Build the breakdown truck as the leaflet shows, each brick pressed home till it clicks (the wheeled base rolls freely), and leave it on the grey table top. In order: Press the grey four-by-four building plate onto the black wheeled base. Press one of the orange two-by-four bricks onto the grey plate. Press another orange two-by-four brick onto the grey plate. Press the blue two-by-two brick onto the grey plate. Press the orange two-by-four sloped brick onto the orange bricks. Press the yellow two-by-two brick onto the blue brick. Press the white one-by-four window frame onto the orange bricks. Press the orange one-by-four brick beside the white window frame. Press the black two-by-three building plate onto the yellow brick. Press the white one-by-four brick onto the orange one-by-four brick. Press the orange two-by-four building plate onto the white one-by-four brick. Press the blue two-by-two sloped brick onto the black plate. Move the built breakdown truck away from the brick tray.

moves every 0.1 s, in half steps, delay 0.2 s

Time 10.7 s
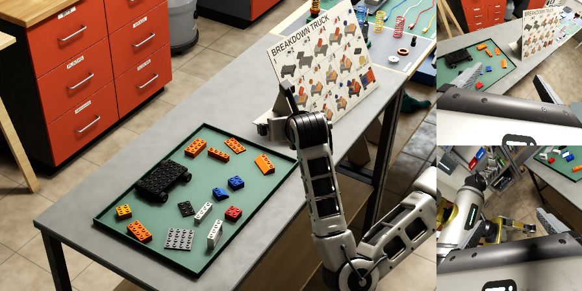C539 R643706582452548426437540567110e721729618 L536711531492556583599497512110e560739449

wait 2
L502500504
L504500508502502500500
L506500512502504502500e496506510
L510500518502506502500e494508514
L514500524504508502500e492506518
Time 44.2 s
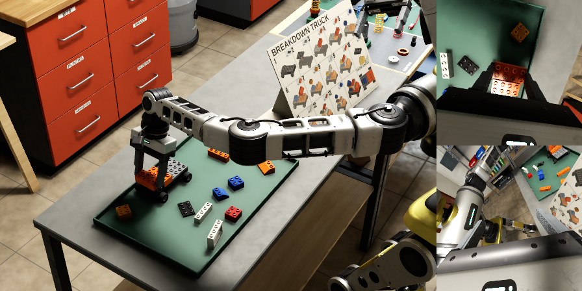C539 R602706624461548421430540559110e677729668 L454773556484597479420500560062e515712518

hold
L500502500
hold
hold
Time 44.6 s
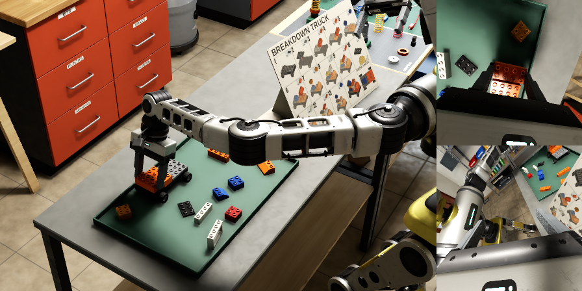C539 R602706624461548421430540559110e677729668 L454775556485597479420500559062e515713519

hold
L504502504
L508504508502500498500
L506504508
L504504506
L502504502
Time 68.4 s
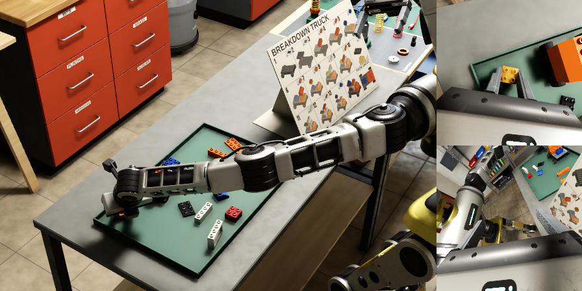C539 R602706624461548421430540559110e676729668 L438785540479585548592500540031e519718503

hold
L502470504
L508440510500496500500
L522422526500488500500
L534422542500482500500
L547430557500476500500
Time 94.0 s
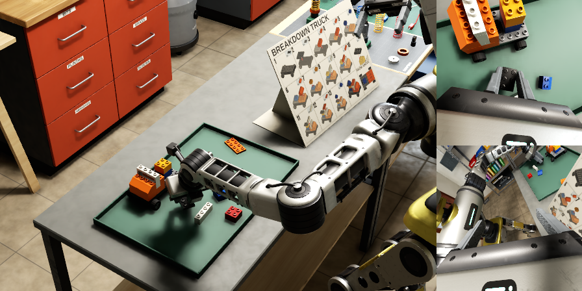C539 R602706624461548421430540559110e676730668 L476777547479587545590500543031e538717473

L484448526500442500500
L486460526500440500500
L486466526500440500500
L486472526500440500500
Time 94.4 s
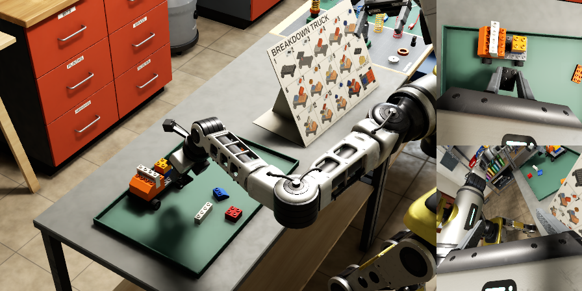C539 R602706624461548421430540559110e676730668 L473764553463587533566500575031e536715475

L488476524500440500500
L490478522500440500500
L490482522500440500500
L490486524500442500500
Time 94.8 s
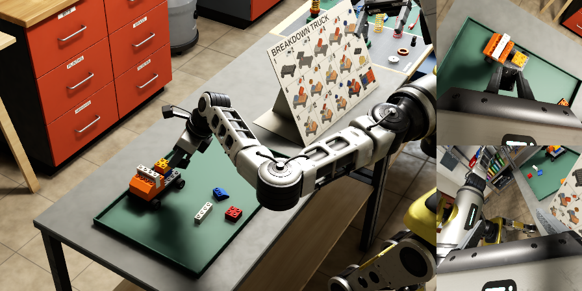C539 R602706624461548421430540559110e676730668 L470758559452587513527500596031e528712484

L490488524500442500500e467480572
L492490522500440500500e471476574
L494492522500440500500
L494498524500442500500
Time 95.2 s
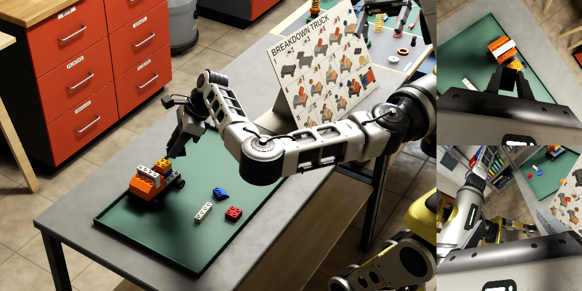C539 R602706624461548421430540559110e676729668 L468755564451587491482500598031e520709499

L496504524500442500500
L496510524500442500500
L496520524500446500500
L496534520500458502500
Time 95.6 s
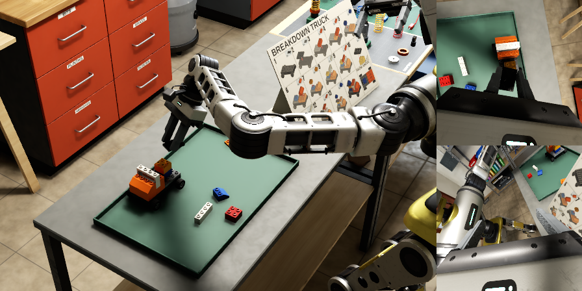C539 R602706624461548421430540559110e676730668 L467754569460587470441500581031e515705516

L498544514500470502500
L500536506500484500500
L500520502
L500510500
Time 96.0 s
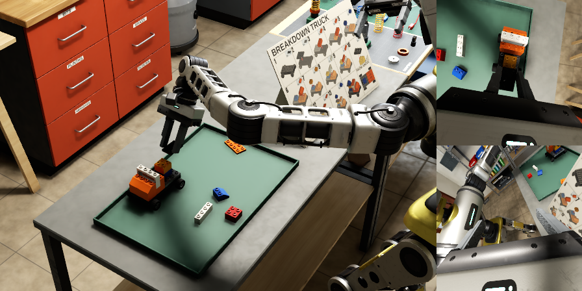C539 R602706624461548421430540559110e676730668 L466762573470586460420500560031e514707529

L500506500
hold
hold
L500500500
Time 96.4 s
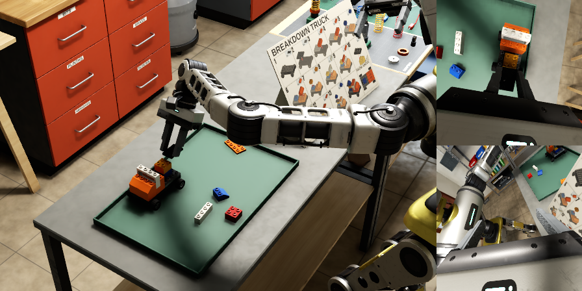C539 R602706624461548421430540559110e676730668 L466764573470587460420500560031e514709530

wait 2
L492486486
L482476474
L478486468502500500500
L478504470
L486512480
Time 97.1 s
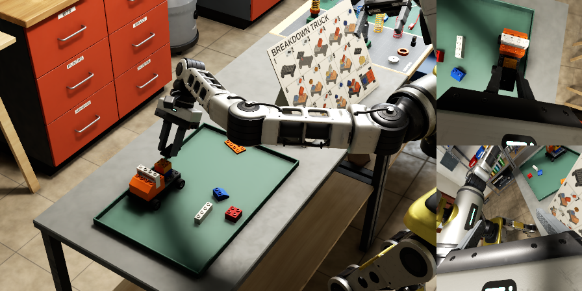C539 R602706624461548421430540559110e676730668 L465762570470587460420500560031e514708528

L494512492
L500510500
L500506502
L500504500
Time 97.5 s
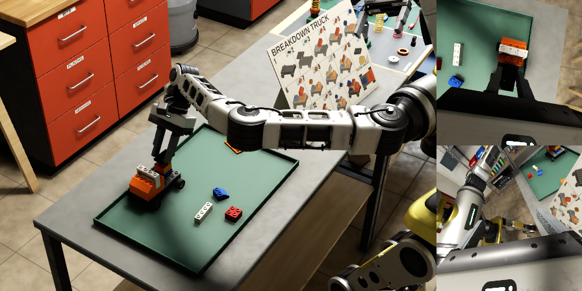C539 R602706624461548421430540559110e676730668 L461763565470587460420500560031e514708525

L500502500
hold
hold
hold
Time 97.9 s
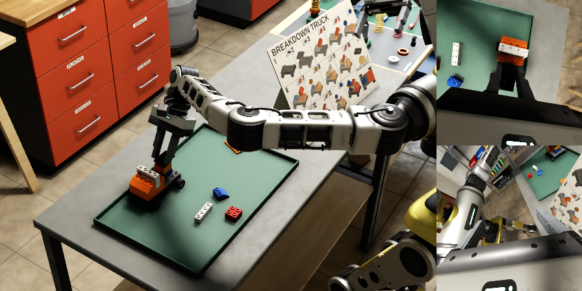C539 R602706624461548421430540559110e676730668 L461764566470587460420500560031e514709526

L500502500
L500504500
L500506500
L500508500
L502512498
L502514498
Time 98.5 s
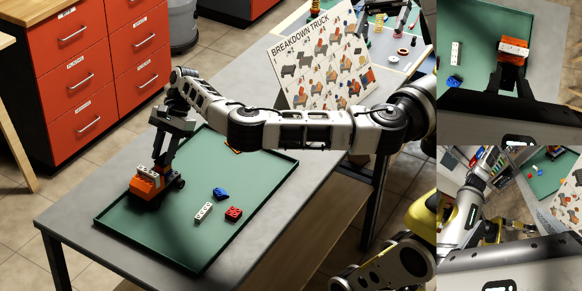C539 R602706624461548421430540559110e676730668 L461765566470587460420500560031e514709526

L502522496
L502526494498502496500
L502522494
hold
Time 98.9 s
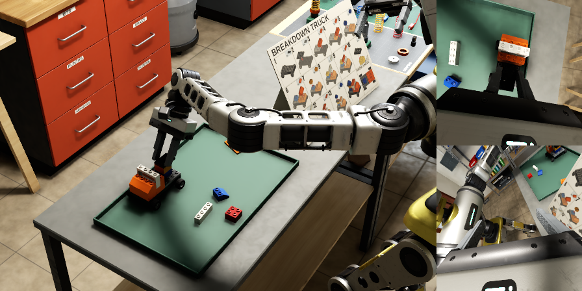C539 R603706624461548421430540559110e676730668 L461766566469587461420499560031e514710525

hold
hold
hold
hold
L500516494500500496500
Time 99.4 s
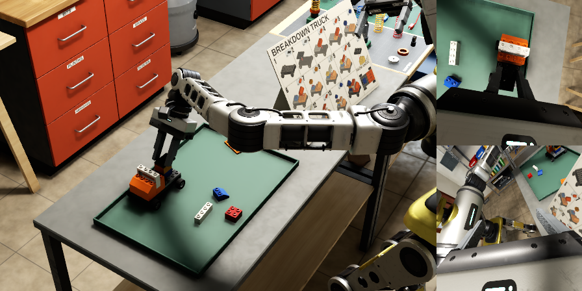C539 R603706624461548421430540559110e676730668 L462766566469587461420499560031e514710526

L500512496
L500506498500500498500
L500502500500500498511
L500500500
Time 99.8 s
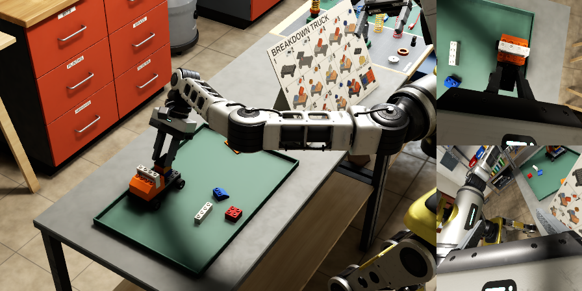C539 R603706624461548421430540559110e676730668 L461766566469587461420499560031e514710525

hold
hold
L500494500
L502472496500504500500e500482494
L508450492500510500500
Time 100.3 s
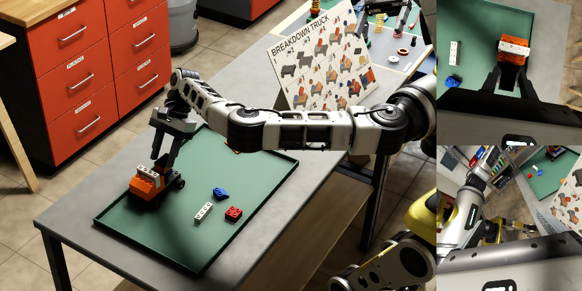C539 R602706624461548421430540559110e676730668 L461766566470587461420500560042e514710526

L518456478500530500500
L528476466500548500500
L534494460500556500500
L536504460500558500512
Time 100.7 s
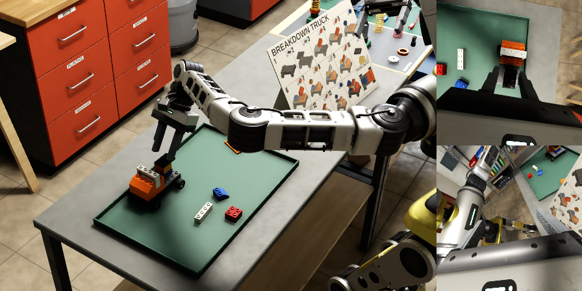C539 R602706624461548421430540559110e676730668 L463758564466587464428500569042e515706519

L538510460500560498500
L538514462500560498520
L540518462500558498500
L540522462500558498510
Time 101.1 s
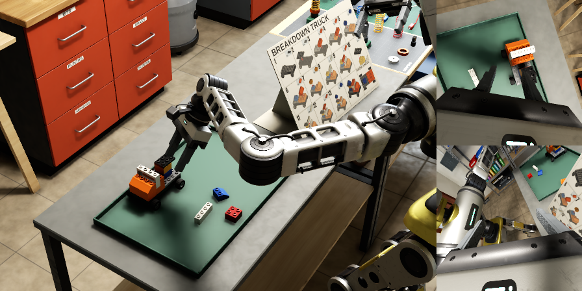C539 R602706624461548421430540559110e676730668 L471758555454587482464500593054e521710496

L540526462500558498500
L540532462500558498504
L542540462500558498500
L540546464500554500500e573520445
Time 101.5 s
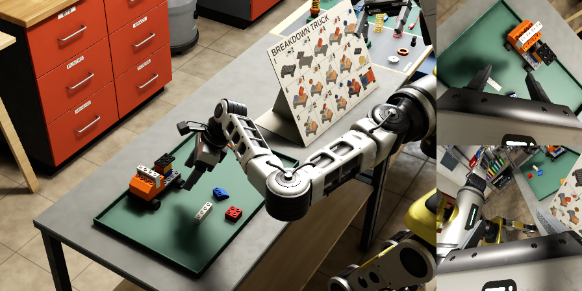C539 R602706624461548421430540559110e676730668 L480763546452587504508500600074e534715477

L530550472500542500500
L518550484500526500500
L508536492498512498500
L502516496
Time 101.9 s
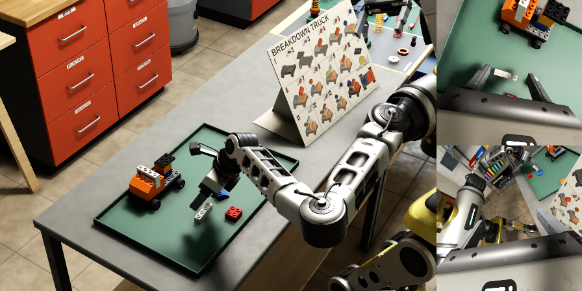C539 R602706624461548421430540559110e676729668 L488772539457587522545500589078e549719465

L500506500500500500500
L500502500
hold
hold
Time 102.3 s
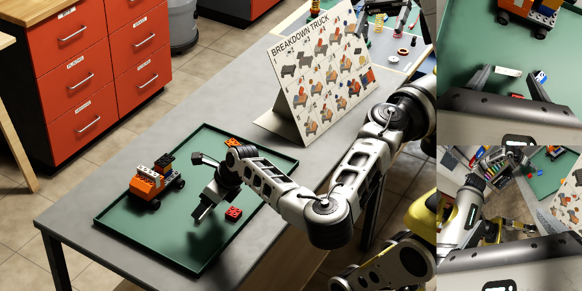C539 R602706624461548421430540559110e676730668 L489778537458588524550500587078e550718464

L500520500
L500538500
L500536500
L500524500
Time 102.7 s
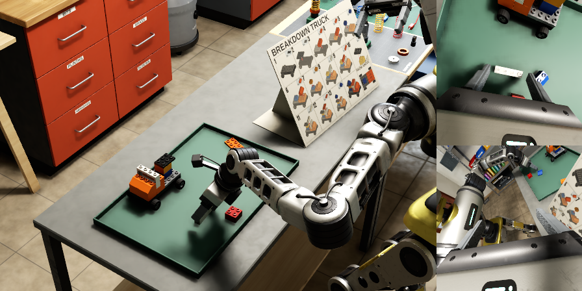C539 R602706624461548421430540559110e676729668 L489781538458588524550500587078e550718464

L502512500
L500504500
hold
L500500500500500500472
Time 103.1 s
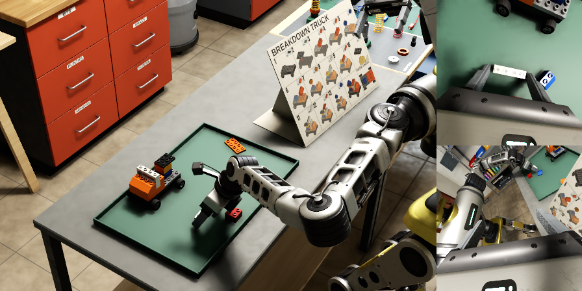C539 R602706624461548421430540559110e676729668 L489785538458588524550500587078e549718465

hold
hold
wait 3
L496472504500494500500
L488444508500486500500e494504504
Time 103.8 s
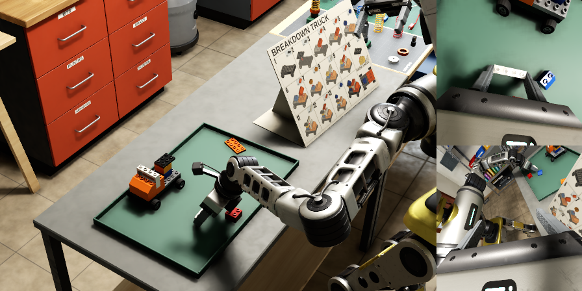C539 R602706624461548421430540559110e676729668 L489785538458588524550500587063e549718465

L474432518500470500500e472504518
L460432526500454498500e444496541
L454440531500444500500
L454450533498442500500
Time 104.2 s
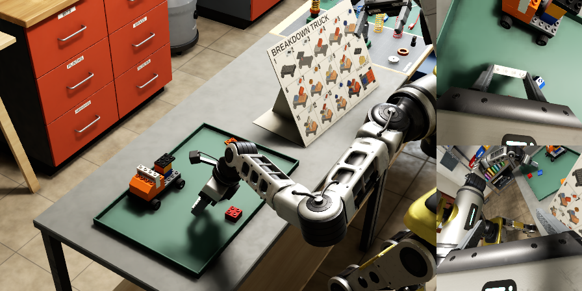C539 R602706624461548421430540559110e676730668 L486775540456588519539500592063e546718467

L454460533498442500500
L454464533500442502500
L456472532500442502500
L456476532500442500500
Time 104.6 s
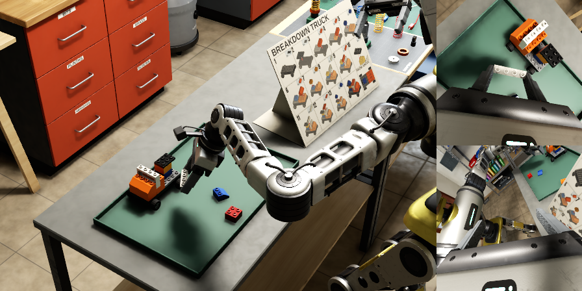C539 R602706624461548421430540559110e676730668 L476764546453588498497500600063e531714481

L458482532500442500500
L458488532500442500500
L460496532500442502500e473478594
L462506530500446502500
